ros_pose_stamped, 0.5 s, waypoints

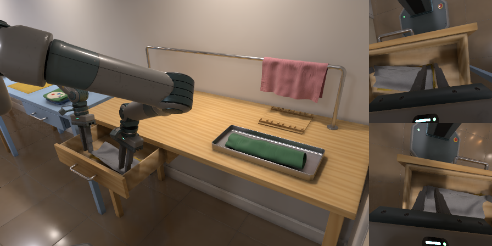R 417 -127 729, -20 18 -96, 4 98 18, 26. L 430 140 730, -20 -18 -96, -2 98 -18, 26. Base. Camera -131 -908 1419, 68 55 -48, 59 -80 -8
right_pose: {position: {x: 0.4169, y: -0.1267, z: 0.7293}, orientation: {x: -0.010, y: -0.991, z: -0.090, w: 0.101}}
right_gripper: {position: 0.0260}
left_pose: {position: {x: 0.4295, y: 0.1397, z: 0.7296}, orientation: {x: 0.003, y: -0.990, z: 0.091, w: 0.103}}
left_gripper: {position: 0.0260}
base: {forward: 0.0000, left: 0.0000, turn_left: 0.000}

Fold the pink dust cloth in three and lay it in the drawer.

right_pose: {position: {x: 0.4279, y: -0.1408, z: 0.8307}, orientation: {x: -0.010, y: -0.991, z: -0.090, w: 0.101}}
left_pose: {position: {x: 0.4419, y: 0.1554, z: 0.8308}, orientation: {x: 0.003, y: -0.991, z: 0.091, w: 0.103}}
base: {forward: -0.0001, left: 0.0001, turn_left: 0.000}
